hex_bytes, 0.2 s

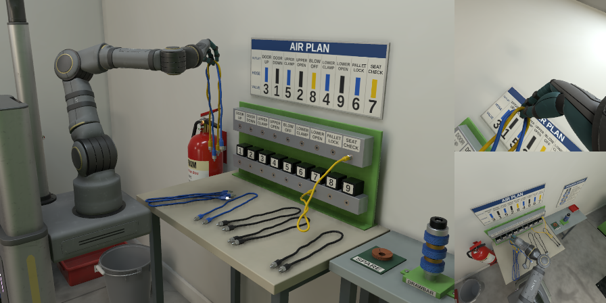R -44 108 1375, 42 55 72, 28 -84 47, 0, tips 13 32 106, 19 44 106, 3 44 106. Base. Camera 1426, 0 28 96, 100 0 0

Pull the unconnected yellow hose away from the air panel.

800800800800800800FFF800800800800800800800800800800800800
